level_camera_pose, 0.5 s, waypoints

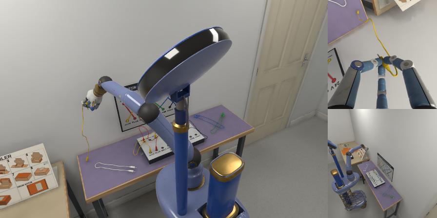R -492 675 1057, -64 71 30, -64 -71 30, 7, tips 0 -9 144, 11 5 146, -13 5 146. Base. Camera 1157, -3 57 82, 100 6 0
R377669514436571530436429530007t500500500i500500500m500500500 B500500500

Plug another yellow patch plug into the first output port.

R401685524434568531438427529000i494498497m506498497
